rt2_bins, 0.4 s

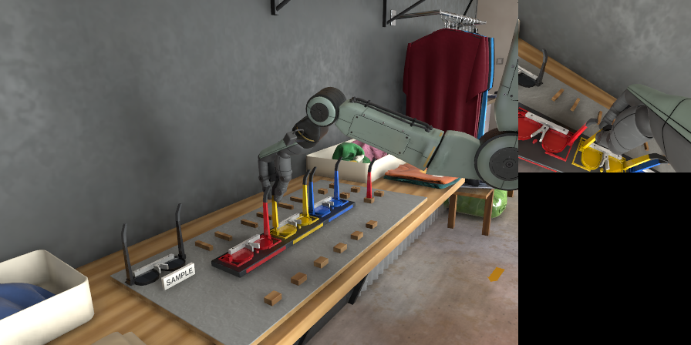R 521 272 136, 8 5 -100, 96 25 9, 0, tips 20 46 148, 22 70 150, 8 54 76, -13 52 67. Base. Camera -265 715 436, 86 -44 -26, -47 -88 -5

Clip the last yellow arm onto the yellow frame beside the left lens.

0 128 128 125 128 128 128 255 128 128 128 128 128 128 128 128 128 128 128 128 128 128 128
